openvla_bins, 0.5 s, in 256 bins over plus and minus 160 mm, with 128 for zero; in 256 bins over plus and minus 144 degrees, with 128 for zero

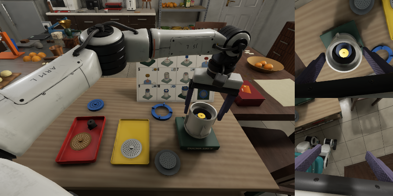R 391 95 50, 0 76 66, 89 30 -34, 128. L 204 55 504, 0 75 66, -96 -19 21, 107. Base. Head 27 41. Camera 508, 0 -76 -66

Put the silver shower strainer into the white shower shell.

128 128 128 128 128 128 255 105 107 103 128 125 126 214 128 128 128 128 128
